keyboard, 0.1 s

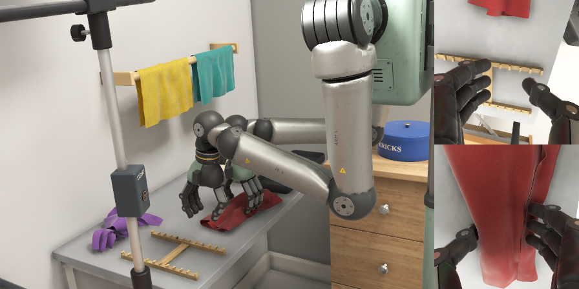R 16 606 1291, -1 100 -1, 77 0 -64, 55, tips 0 -40 145, 23 35 147, 0 33 146, -23 33 147. L -82 531 1103, -15 98 9, 83 17 -53, 39, tips 0 29 145, 23 -28 146, 0 -28 146, -23 -28 147. Base. Camera 1393, -3 31 95, 100 9 0

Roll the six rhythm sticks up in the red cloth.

R> x16 thumb 0 -1 1
